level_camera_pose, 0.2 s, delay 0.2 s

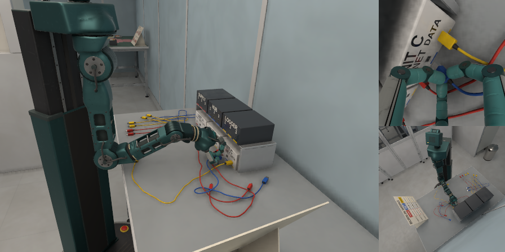R 142 571 922, 57 80 19, -76 60 -25, 8, tips 0 -3 133, 15 9 137, -14 8 137. Base. Camera 596, 1 42 91, 100 -3 0
R535643480557580519424560475008t500500500i500500500m500500500 B500500500

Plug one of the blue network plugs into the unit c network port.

R536642480564574521430567477000t500505496i483490488m517490488
